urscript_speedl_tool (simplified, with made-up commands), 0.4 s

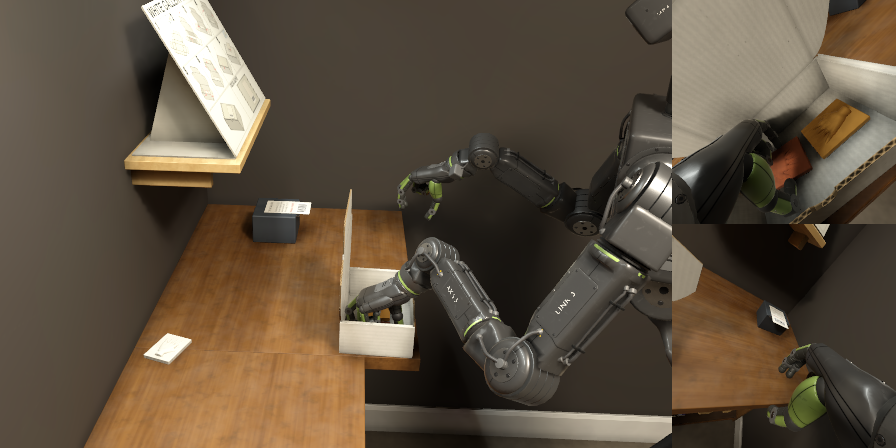R 208 665 1546, -18 98 11, -85 -21 48, 50, tips 15 14 124, 24 79 125, 6 79 126, -10 41 66, -22 39 60. L 96 786 1195, -4 100 1, 97 4 -23, 32, tips 16 -15 109, 16 -79 110, 6 -45 64, -10 -43 57, -22 -41 51. Base. Camera 1593, 1 42 91, 100 -3 0

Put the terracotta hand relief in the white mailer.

right: speedl(in_tool([0.000, 0.000, 0.000, 0.00, 0.00, 0.00]), a=5)
right: rq_move(122)
right: set_thumb([0.000, 0.000, 0.000])
right: set_index([0.000, 0.000, 0.000])
right: set_middle([0.000, 0.000, 0.000])
right: set_ring([0.000, 0.000, 0.000])
right: set_little([0.000, 0.000, 0.000])
left: speedl(in_tool([-0.004, 0.001, 0.001, 0.00, 0.00, 0.00]), a=5)
left: rq_move(211)
left: set_thumb([0.000, 0.011, 0.004])
left: set_index([-0.003, -0.015, 0.006])
left: set_middle([0.000, 0.000, -0.002])
left: set_ring([-0.002, 0.000, -0.002])
left: set_little([0.000, 0.000, 0.000])
set_base([0.000, 0.000, 0.000])
